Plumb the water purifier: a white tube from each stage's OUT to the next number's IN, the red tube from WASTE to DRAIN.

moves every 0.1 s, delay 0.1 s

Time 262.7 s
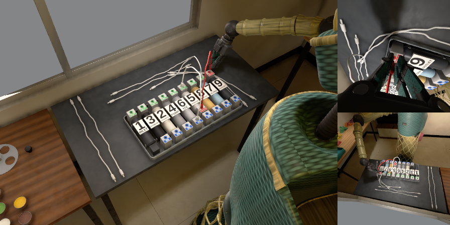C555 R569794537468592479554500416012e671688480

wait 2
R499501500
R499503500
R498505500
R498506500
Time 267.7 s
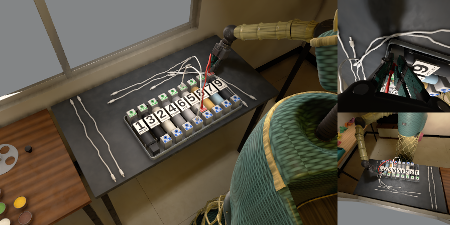C555 R569802537468592478555500417015e668693481

hold
R501499500
R502496501
R503491503501501500500
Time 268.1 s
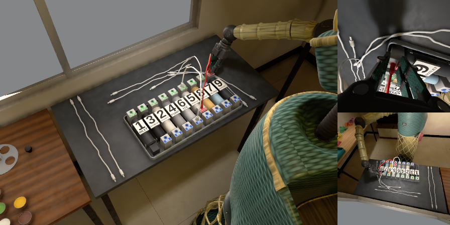C555 R569802537468592478555500417026e668693481

R506485506
R512479507501501500503
R518476506502503497500
R523478503503505494500
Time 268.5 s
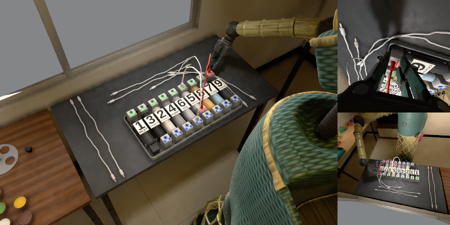C555 R572796539468593480554501416030e671689480

R527482496506509489500e515464496
R529488488508514484500e507452495
R529493480509518479500e490445496
R528497475508520476503
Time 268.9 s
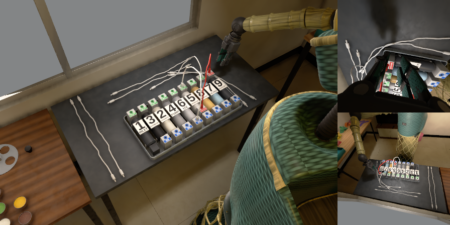C555 R583788538480598492542501409029e677672479

R527499474507520474500
R528499475505520473500
R528500476503521472500e449475498
R528501476501521472500e450490500
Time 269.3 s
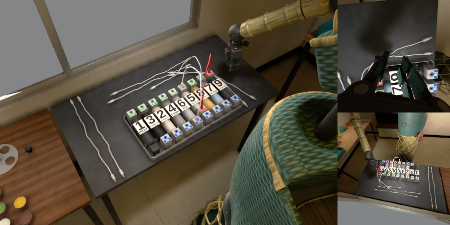C555 R596788527516599502513500401032e663652477

R527502476499521472500e452500501
R526502477497521472505e455510502
R525503477494521472500e460520503
R525505478492521473503e466528504
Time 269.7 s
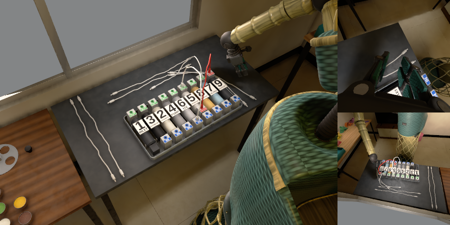C555 R608788517553584490481501402037e644650478

R525511480491520474500e472540506
R524519481490519476500
R522529484489517480500
R517534487490514484503
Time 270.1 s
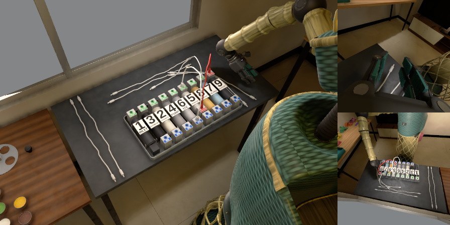C555 R619792508572558462453501412041e633665480

R512534491493510489500
R507529494496506493500
R503520496e498527500
R501511498
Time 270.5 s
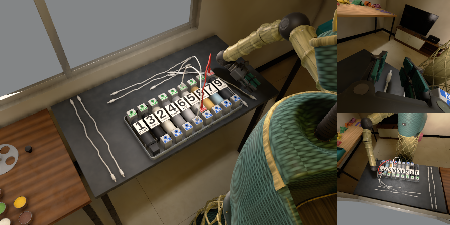C555 R625806504573539444439500421044e628687481

R501504500
hold
hold
hold
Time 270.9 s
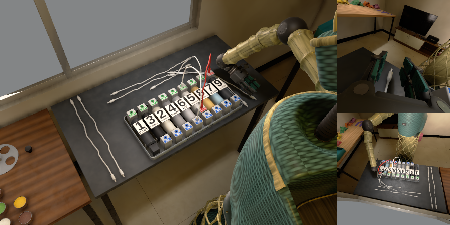C555 R625809504573539444439501421044e628690481

hold
R499507500499502500490
R499515499499505500482
R499521498499505500500
R499522499500504500500
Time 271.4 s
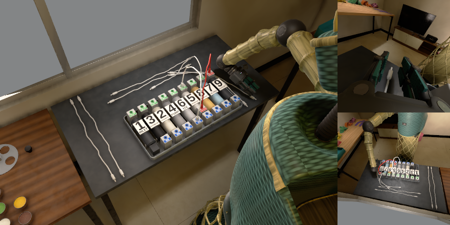C555 R625812504571538441436500423026e628694481

R499518499500503500500
R500512499
R500507500
R500504500
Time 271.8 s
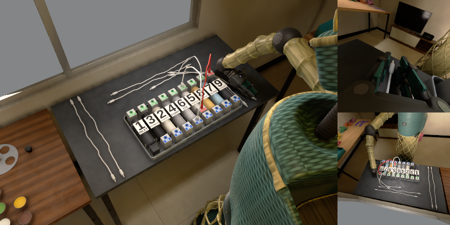C555 R625820504568538438433500426025e627703480

hold
R500503500500499500474
hold
R500503500500500501500
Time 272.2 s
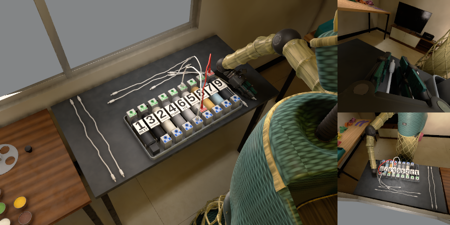C555 R625820504569537438433500426024e627704479

hold
hold
hold
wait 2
R500499500
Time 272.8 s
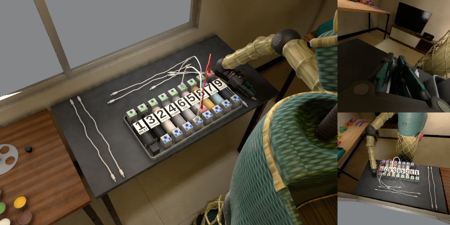C555 R625820504569537438433500426012e627704479

R501493500
R503484502501499502500e510480504
R508478505503498503500
R517476512506497506500
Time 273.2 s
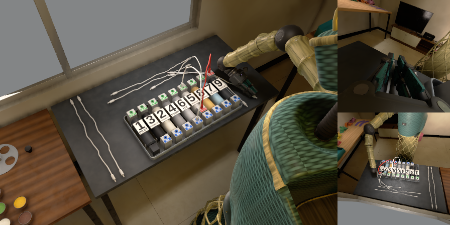C555 R626816504569540439434500425012e629700480

R527476520508495510500
R538478528510493514500e544450504
R546482532512491517500e555451501
R550484535513490519500e562452496
